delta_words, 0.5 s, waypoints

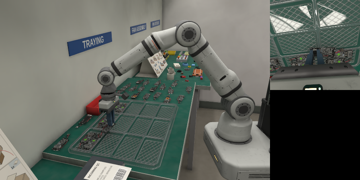R -128 484 865, 1 100 0, -35 1 -93, 12. Base. Camera 1410, -1 35 94, 100 3 0

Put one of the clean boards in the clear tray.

R left 12 down 4 near 60 ccw 2 open 5 B500500500
